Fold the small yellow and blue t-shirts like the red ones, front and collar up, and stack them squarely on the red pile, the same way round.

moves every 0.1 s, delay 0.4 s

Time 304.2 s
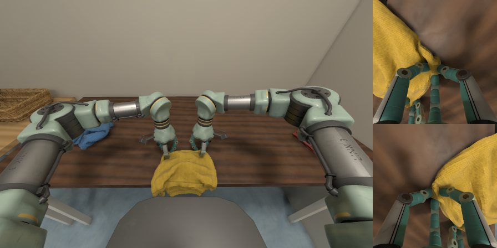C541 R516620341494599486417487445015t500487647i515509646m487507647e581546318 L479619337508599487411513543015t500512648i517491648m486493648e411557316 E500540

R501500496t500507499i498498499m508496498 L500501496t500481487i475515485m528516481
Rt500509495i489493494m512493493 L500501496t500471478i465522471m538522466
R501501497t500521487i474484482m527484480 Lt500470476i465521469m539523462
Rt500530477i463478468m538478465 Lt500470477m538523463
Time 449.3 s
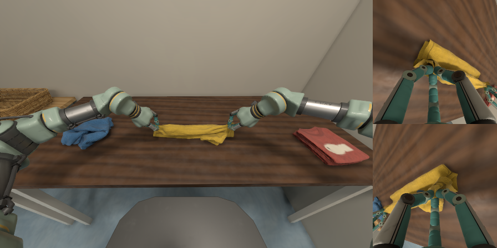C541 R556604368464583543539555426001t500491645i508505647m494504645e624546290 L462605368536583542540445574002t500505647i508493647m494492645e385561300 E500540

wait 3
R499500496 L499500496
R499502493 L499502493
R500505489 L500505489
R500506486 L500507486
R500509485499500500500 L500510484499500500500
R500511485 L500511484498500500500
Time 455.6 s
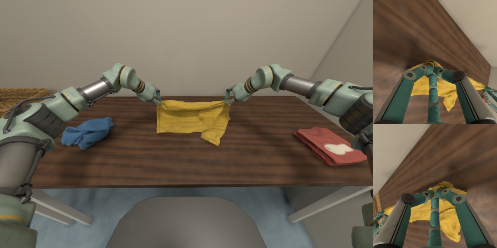C541 R556588401465574557537567435001t500491645i508505647m494504645e608543304 L462588401535574557537433565002t500505647i508493647m494492645e400555311 E500540

hold
hold
hold
hold
hold
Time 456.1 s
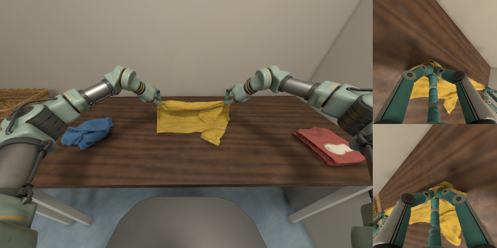C541 R556589402465574558536567436001t500491645i508505647m494504645e608544304 L462589402535574558537433564002t500505647i508493647m494491645e400556311 E500540

R499497494499499500500 L500497495499500500500
R500496490 L500496490498500500500
R500495484497499500500 L499494484497501500500
R500494479497500500500 L499494479497501500500
R499495475496499500500 L499495475496501500500
R500497473495499500500 L500498473495501500500
R499501473495499500500 L500501473495501500500
R500506473495499500500 L500506474495501500500
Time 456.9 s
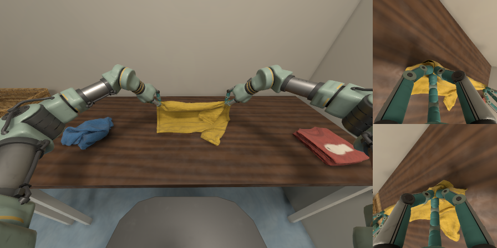C541 R556588397465576555537565434001t500491645i508505647m494504645e610542302 L462588397536575555537434566002t500505647i508493647m494492645e398554309 E500540

R499511475496499500500 L500511476496501501500
R500515477496499500500 L500516477496501500500
R500518480496499500500 L500518479496501500500
R500520482496499500500 L500520481496501500500
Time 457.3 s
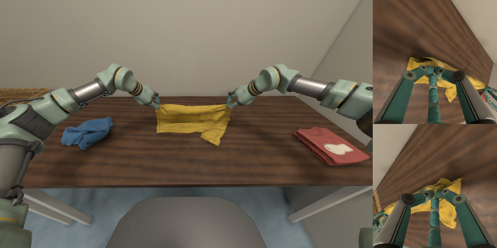C541 R556588390464578551537562431001t500491645i508505647m494504645e614541299 L462588390536578551538438569002t500505647i508493647m494492645e395553308 E500540

R500522484 L499521484
R499523485498500500500 L499523486498500500500
R499524487498500500500e503508498 L500525487498500500500
R500524488498500500500 L500524488498500500500
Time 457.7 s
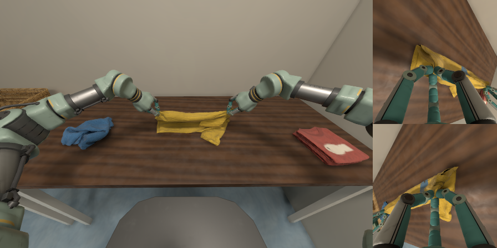C541 R556595382464581547538559428001t500491645i508505647m494504645e618543296 L462595381536581546539442571002t500505647i508493647m494492645e391556305 E500540

R500523487498499500500 L500523487497501500500
R500521485498499499500 L499521485e497508497
R499516480497499500500 L500517480497501500500
R499511476497499500500 L500512476497500500500
